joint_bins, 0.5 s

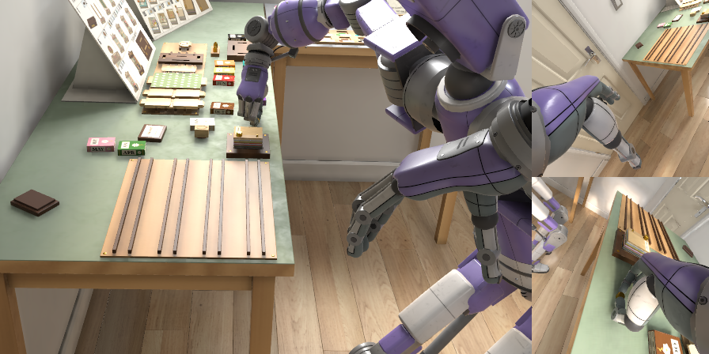R joints 99 111 -99 66 149 -79 -118, 203 -623 -7, 0 0 -100, 57 82 0, 2, tips 18 34 106, 19 57 108, 6 43 71, -10 41 63. L joints 139 77 -58 97 116 -100 -15, 421 340 323, 0 -1 -100, -67 75 0, 96, tips 15 12 123, 21 -106 124, 4 -106 125, -13 -107 122. Torso joints 307. Base. Camera 759 738 676, -35 -80 -49, -93 38 4

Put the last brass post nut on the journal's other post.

125 133 141 132 123 122 135 0 128 128 128 128 128 128 128 128 124 128 129 124 128 128 128 128 128 128 128 255 128 128 128 128 128 128 128 128 128 128 128 128 128 128 128 128
